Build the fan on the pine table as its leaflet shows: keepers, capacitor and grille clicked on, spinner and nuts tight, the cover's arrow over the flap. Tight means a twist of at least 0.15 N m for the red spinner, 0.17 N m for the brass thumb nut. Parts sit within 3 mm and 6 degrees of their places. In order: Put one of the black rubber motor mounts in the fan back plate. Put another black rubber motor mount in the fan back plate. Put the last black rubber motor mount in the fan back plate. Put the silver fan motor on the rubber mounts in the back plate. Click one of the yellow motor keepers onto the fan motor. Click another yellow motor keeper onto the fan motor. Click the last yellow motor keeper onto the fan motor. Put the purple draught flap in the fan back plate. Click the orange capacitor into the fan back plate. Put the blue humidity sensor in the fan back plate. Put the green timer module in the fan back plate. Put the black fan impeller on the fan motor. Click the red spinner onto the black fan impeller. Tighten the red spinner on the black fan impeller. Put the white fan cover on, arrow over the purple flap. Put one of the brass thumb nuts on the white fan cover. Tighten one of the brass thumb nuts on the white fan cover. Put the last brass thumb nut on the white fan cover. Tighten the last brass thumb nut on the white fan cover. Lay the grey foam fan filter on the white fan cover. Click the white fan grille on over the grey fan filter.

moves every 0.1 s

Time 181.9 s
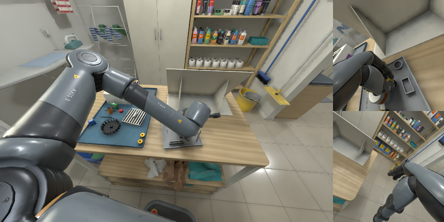C546 R623537282500600500525500597096t517487622i529606623m506607625r482607621e628559210 L527619341504600502524501403004t517464623i524444624m506443624r486457556e446537323 E515545

L500496500
Lt503480493i499510496m500509496
Lt502483494i499508497m500508497
Lt503480493i499510496m500509496
Lt503478491i499511495m500510495
Lt503477491m500511495
hold
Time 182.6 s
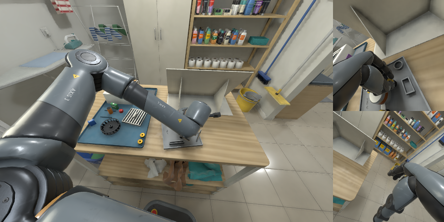C546 R623536282500600500525500597096t517487622i529606623m506607625r482607621e628559209 L527619341504600502524501403005t517465623i524444624m506443625r486457556e446537323 E515545

L499499500t502482494i499508497m500508496
Lt501494498i500503499m500503499
Lt500501500i500499500m500499500
Lt500501500i500499500m500498500
Lt500501500i500498500m500498500
L500500499t500501500i500498500m500497500
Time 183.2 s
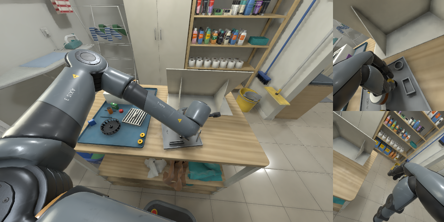C546 R623537282500600500525500597096t517487622i529606623m506607625r482607621e628559209 L527618341504600502524501403010t517468624i525442625m506440625r486457556e446537323 E515545

Lt500505500i501494500m500494500r500501502
Li501493500r500501505
Lr500503506
Lt500501500i500498500r500502506
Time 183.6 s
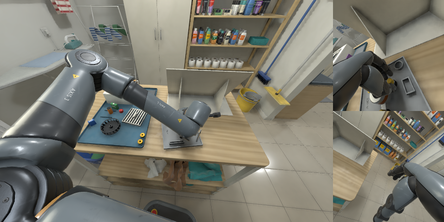C546 R623537282500600500525500597096t517487622i529606623m506607625r482607621e628559209 L527619341504600502524501403021t516472624i525435625m506435625r487460561e446537323 E515545

L500498500r500501505
L500487500r500500504
L499477501500501500500t500497500i500503500m500503500r500499503
L496478507501506500500t501495499i500501500m500502499
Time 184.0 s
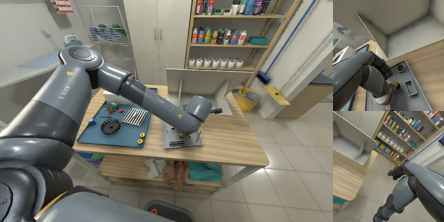C546 R623537282500600500525500597096t517487622i529606623m506607625r482607621e628559209 L527612342504600502522501403018t517471624i525436625m506436625r487460566e445535322 E515545

L492484515501511501500t501488497i500504499m500505498r500499499
L487490521500515501500t500499500i500501500m500501500r500500501e474491494
L484494524500518501500e469492492
L482495524501519500500r500500501e467495490
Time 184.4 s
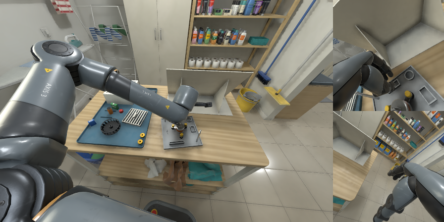C546 R623537282500600500525500597096t517487622i529606623m506607625r482607621e628560209 L521608351503600501498501400013t517467623i525438625m506438624r487460567e434531320 E515545

L481495523501519500500
L479495523500519500500
L478496523500519500500
L478496523501519500500
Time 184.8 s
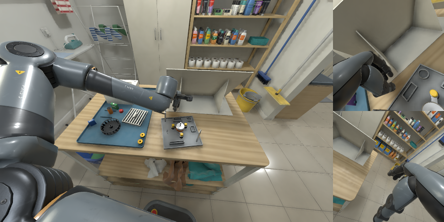C546 R623537282500600500525500597096t517487622i529606623m506607625r482607621e628560209 L513606360503600501473502404014t517469624i525438625m506438625r487459567e420530314 E515545

L478496523501519501500
L477496522501519501500
L476496521500519500500e483493487
L475497521500519500500e488491489
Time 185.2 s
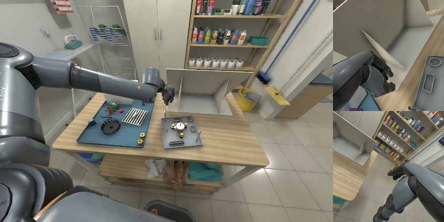C546 R623537282500600500525500597096t517487622i529606623m506607625r482607621e628560209 L502605371502600501443502418014t517469624i525438625m506438625r487459567e411529309 E515545

L475496521500519501500
L475496519500519501500
L474496519501519500500
L474496519501519500500
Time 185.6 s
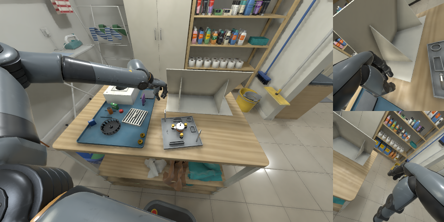C546 R623537282500600500525500597096t517487622i529606623m506607625r482607621e628560209 L492604378502600501425502434014t517469624i525438625m506438625r487459567e408527306 E515545

L473497517500519501500
L473498516500519501500
L473497515500519501500
L473497514500520501500
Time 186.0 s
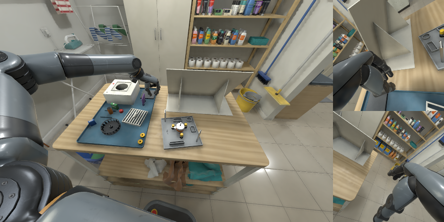C546 R623537282500600500525500597096t517487622i529606623m506607625r482607621e628560209 L479602386501600501408501461014t517469624i525438625m506438625r487459567e407532307 E515545

L473497514500520501500
L473498513500519500500
L473499511500519500500
L474500510500518501500e514509511
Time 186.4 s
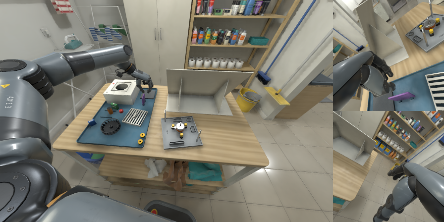C546 R623537282500600500525500597096t517487622i529606623m506607625r482607621e628560209 L467601392501600500401501489014t517469624i525438625m506438625r487459567e410538310 E515545

L476500508500517501500e516507511
L482501506500513501500
L488503503500509501500
L493502501
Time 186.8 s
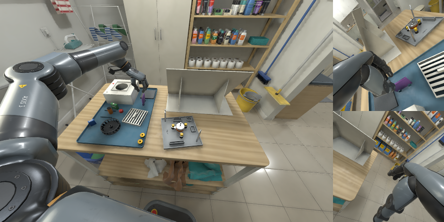C546 R623537282500600500525500597096t517487622i529606623m506607625r482607621e628559209 L460602394500600500400500507014t517469624i525438625m506438625r487459567e415541314 E515545

hold
L500500500
hold
hold
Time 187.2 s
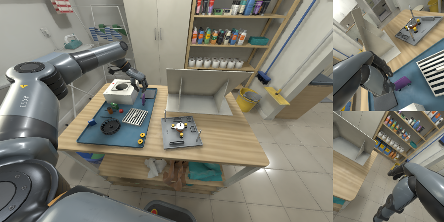C546 R623537282500600500525500597096t517487622i529606623m506607625r482607621e628559209 L460602394500600500400500507014t517469624i525438625m506438625r487459567e416541315 E515545

hold
L502508498
L503517497
L503521497
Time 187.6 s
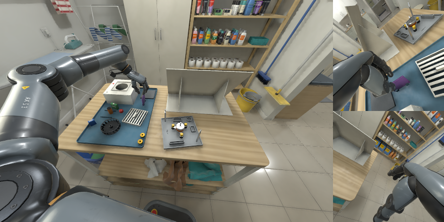C546 R623537282500600500525500597096t517487622i529606623m506607625r482607621e628559209 L460607393500600500400500507014t517469624i525438625m506438625r487459567e415543315 E515545

L502521498
L501520499
L500517500
L500513500
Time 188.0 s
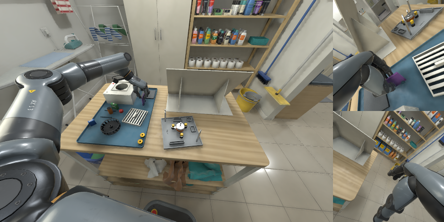C546 R623537282500600500525500597096t517487622i529606623m506607625r482607621e628559209 L461615393500600500400500507014t517469624i525438625m506438625r487459567e416546315 E515545

L500510500
hold
hold
Lt500496500i500503500m500503500
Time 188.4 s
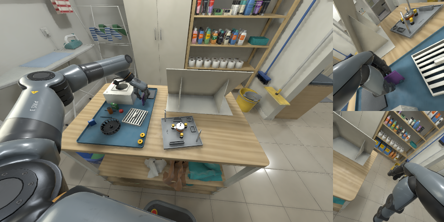C546 R623537282500600500525500597096t517487622i529606623m506607625r482607621e628559209 L461617393500600500400500507014t517469624i525438625m506438625r487459567e416548315 E515545

Lt500494500i500505500m500505500
L500500500t500494500m500505500
Lt500494500i500505500m500505500
Lt500494500i500505500m500505500
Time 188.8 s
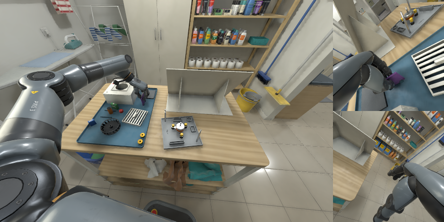C546 R623537282500600500525500597096t517487622i529606623m506607625r482607621e628559209 L461617393500600500400500507003t517463624i524443625m506443625r487459567e416548315 E515545

Li499505500m500505500
Lt501494498i500502499m500502499
Lt502484494i500506497m500506496r500500498
Lt503475489i499511495m500510494r500500497
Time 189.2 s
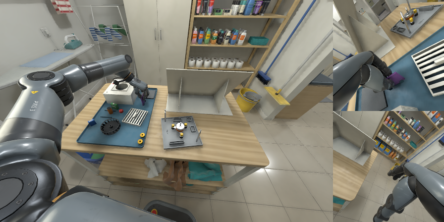C546 R623537282500600500525500597096t517487622i529606623m506607625r482607621e628560209 L461617393500600500400500507000t517460624i524444625m506444625r487459566e416548315 E515545

Lt504474488i499513494m500513493
Li499514494r500500497
Lm500514493r500500497
hold
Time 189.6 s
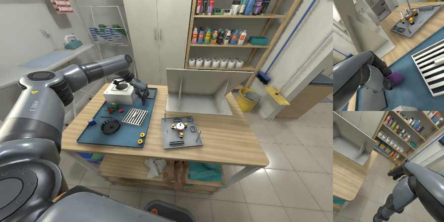C546 R623537282500600500525500597096t517487622i529606623m506607625r482607621e628560209 L461617393500600500400500507000t516459623i524445624m506444625r487459563e416548315 E515545

Lr500500497
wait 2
Lm500513493r500499497
L499500500
hold
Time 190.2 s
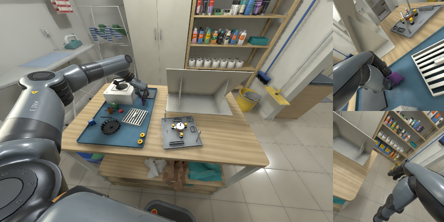C546 R623537282500600500525500597096t517487622i529606623m506607625r482607621e628559209 L461617393500600500400500507000t516459623i524445624m506444625r487458558e416548315 E515545

hold
L499490500r500499499e500491499
L499481497500501500500
L499482485500506500500
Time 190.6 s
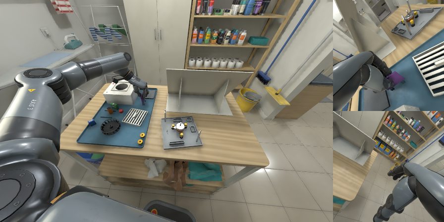C546 R623537282500600500525500597096t517487622i529606623m506607625r482607621e628560209 L461613392500600500400500508000t516459623i524445624m506445624r486458557e415545315 E515545

L499489471500512500500
L501494461500515500500
L504496456500517500500
L508497455500518500500e484490487
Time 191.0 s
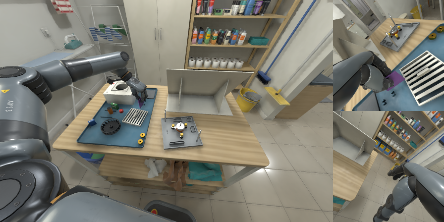C546 R623537282500600500525500597096t517487622i529606623m506607625r482607621e628560209 L461610377500600501404500528000t516459623i524445624m506445624r486457556e406541308 E515545

L511498456499519500500e488490487
L514498456499519500500
L517498457499519501500
L519498459499518500500
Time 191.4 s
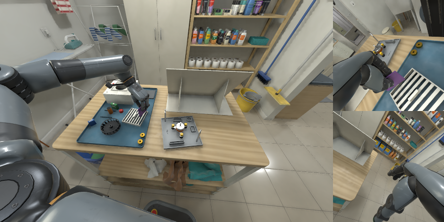C546 R623537282500600500525500597096t517487622i529606623m506607625r482607621e628559209 L466609360500600501414500551000t516459623i524445624m506445624r486457556e401538303 E515545

L522499460499518500500
L524499461499519500500
L526499463500518500500e506497505
L529499465500518500500e510496508
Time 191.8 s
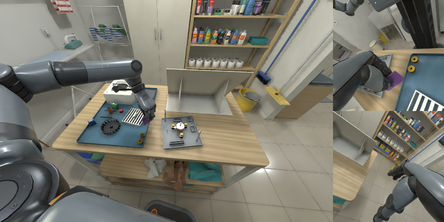C546 R623537282500600500525500597096t517487622i529606623m506607625r482607621e628559209 L477608341500600501434499575000t516459623i524445624m506445624r486457556e402537304 E515545

L530499466499518500500e514499512
L532499468499518500500e518501515
L534500470500518500500e522502517
L536500473500518500500e527504519
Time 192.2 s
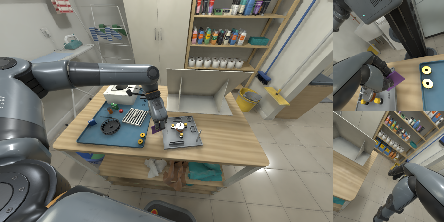C546 R623537282500600500525500597096t517487622i529606623m506607625r482607621e628560209 L491608327499600501457499590000t516459623i524445624m506445624r486457556e410537310 E515545

L538500475499518500500e533506521
L538501479499517499500e537504520
L535502483500515499500
L527503489500511500500
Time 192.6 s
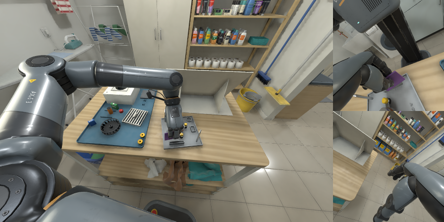C546 R623537282500600500525500597096t517487622i529606623m506607625r482607621e628560209 L506608318500600500479500598000t516459623i524445624m506445624r486457556e425539318 E515545

L519503493500508500500
L510502497500504499500
hold
hold
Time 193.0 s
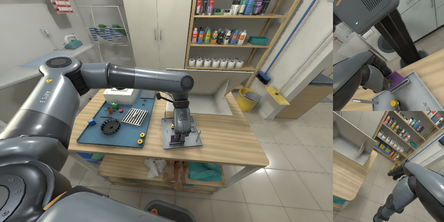C546 R623537282500600500525500597096t517487622i529606623m506607625r482607621e628560209 L513609316500600500489500599000t516459623i524445624m506445624r486457556e431540321 E515545

hold
L500501498503500499500
L500502497506501498500
L499503496509501497500
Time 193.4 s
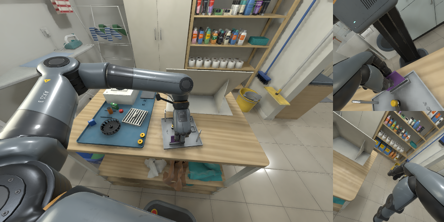C546 R623537282500600500525500597096t517487622i529606623m506607625r482607621e628560209 L513610315501600504489496599000t516459623i524445624m506445624r486457556e430540320 E515545

L499504495510500497500
L499503496508500497500
L499502498506500498500
L500503499
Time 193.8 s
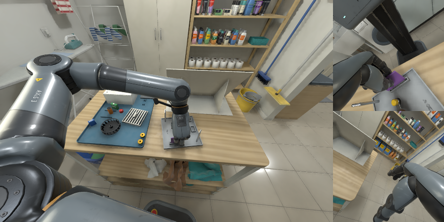C546 R623537282500600500525500597096t517487622i529606623m506607625r482607621e628560209 L513611314506598517489484598000t516459623i524445624m506445624r486457556e427538319 E515545

L500504499
L498504499
L497504499
L496504498500500500500
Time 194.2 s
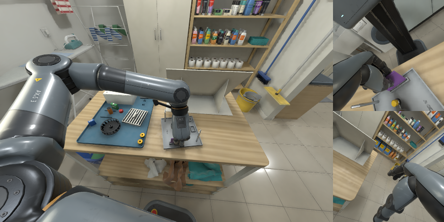C546 R623537282500600500525500597096t517487622i529606623m506607625r482607621e628560210 L513612314505598517489483598000t516459623i524445624m506444625r486457556e426538319 E515545

L496504498499500500500
L498504502495500501500e505503502
L500505506490500503500e512507505
L501506508488500504500e514510506
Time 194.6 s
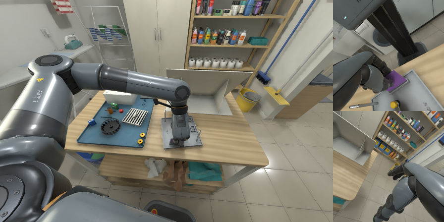C546 R623537282500600500525500597096t517487622i529606623m506607625r482607621e628560210 L512612314504599511489490599000t516459623i524445624m506444625r486457556e428539320 E515545

L502507509488500504500e515511506
L502507506492500503500
hold
hold
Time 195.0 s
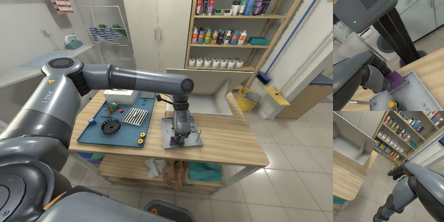C546 R623536282500600500525500597096t517487622i529606623m506607625r482607621e628560210 L513612316500600500490500599000t516459623i524445624m506444624r486457556e432541321 E515545

L501503501
L500498500
L500493500
L500490499
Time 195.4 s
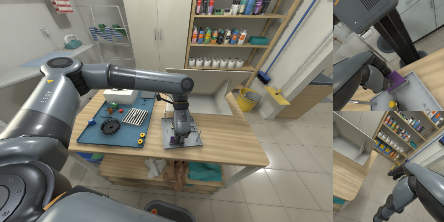C546 R623537282500600500525500597096t517487622i529606623m506607625r482607621e628559209 L513610315499600500489500599000t516459623i524445624m506444624r486457556e431540321 E515545

L499493498
L499497499
hold
hold
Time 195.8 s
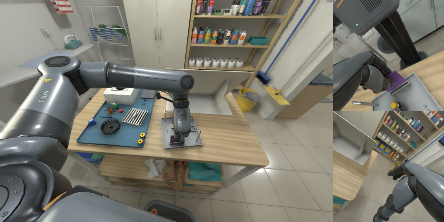C546 R623536282500600500525500597096t517487622i529606623m506607625r482607621e628559209 L512608315500600500490500599000t516459623i524445624m506444624r486457556e431540321 E515545

hold
hold
L500500501497500499500
L499501504494500497500
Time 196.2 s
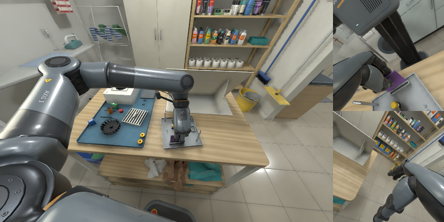C546 R623536282500600500525500597096t517487622i529606623m506607625r482607621e628559210 L513608315500600498489502599000t516459623i524445624m506444624r486457556e431540321 E515545

L498503506491500495500
L498503507489500494500
L498502507489501494500
L498502506490501495500
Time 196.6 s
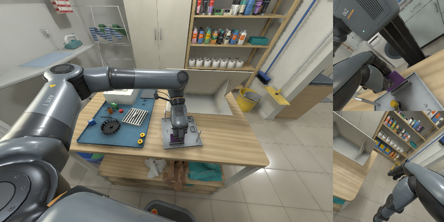C546 R623536282500600500525500597096t517487622i529606623m506607625r482607621e628559209 L512609317508598483491518598000t516459623i524445624m506444624r486457556e430546321 E515545

L499502505492500496500
L499502504495500497500
L499503502497500499500
L500503500
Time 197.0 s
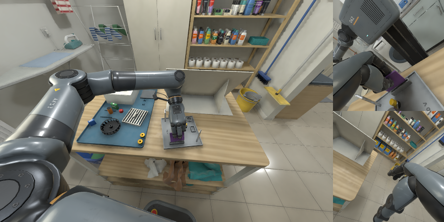C546 R623536282500600500525500597096t517487622i529606623m506607625r482607621e628559209 L512610319512596474492527596000t516459623i524445625m506444624r486457556e430549321 E515545

L499503500
L498502501
L497501502
L497501501501500501500e501495501
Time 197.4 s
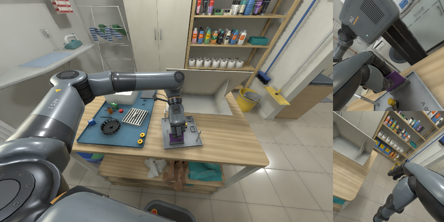C546 R623537282500600500525500597096t517487622i529606623m506607625r482607621e628559209 L511611319512596474492527596000t516459623i524444625m506445624r486457556e430550321 E515545

L500501498505500503500
L503501495509500505500
L504502493511500507500
L505502493510500506500
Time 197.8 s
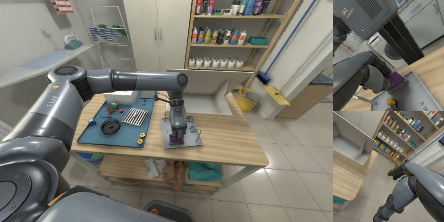C546 R623537282500600500525500597096t517487622i529606623m506607625r482607621e628560209 L511612318507598483490518598000t516459623i524444625m506445624r486457556e431546321 E515545

L503501496506500504500
hold
hold
L500504500
